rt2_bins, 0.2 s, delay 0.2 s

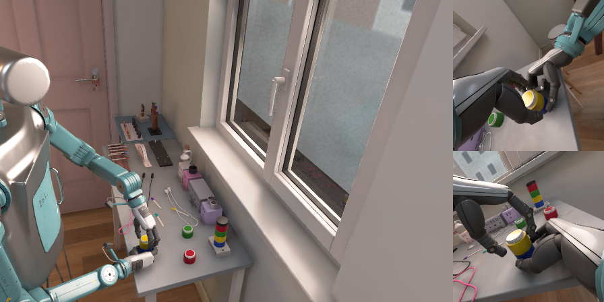R 404 99 13, 16 91 -37, 99 -17 0, 24, tips 16 20 124, 15 73 125, 6 45 63. L 402 103 51, 0 0 -100, -63 78 0, 51, tips 15 -14 125, 24 -79 125, 7 -80 125. Base. Camera 376 -864 980, 25 84 -49, 97 -23 11

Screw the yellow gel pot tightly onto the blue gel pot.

0 128 128 128 128 128 128 231 128 128 128 128 128 128 128 128 128 128 129 128 128 127 202 120 128 128 128 128 128 128 128 128 128 128 128 128
